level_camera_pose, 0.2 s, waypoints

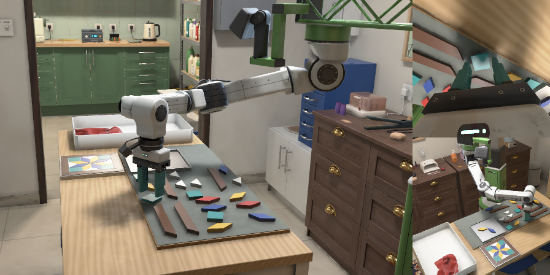R -140 517 1232, -1 100 0, -83 -1 56, 47. Base. Camera 565, 1 28 96, 100 -2 0
R465629558499600500417499556047 B500500500

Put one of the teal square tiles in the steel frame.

R465631558
